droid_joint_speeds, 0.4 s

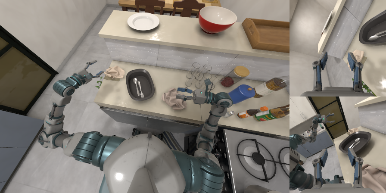R joints 32 25 6 126 -76 87 -5, 403 -125 1080, 10 98 -18, 92 -16 -36, 60. L joints -10 61 44 135 72 -54 132, 460 392 1112, 93 -27 -25, -35 -41 -84, 60. Torso joints 294. Base. Camera 100 15 1576, 43 9 -90, 21 -98 0

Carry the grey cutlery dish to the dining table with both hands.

[0.14, 0.03, -0.37, 0.00, -0.50, -0.06, 0.26, 0.38, -0.04, 0.30, -0.64, 0.04, -1.38, 0.62, -0.64, 0.38, 0.000, 0.000, 0.000, 0.000]
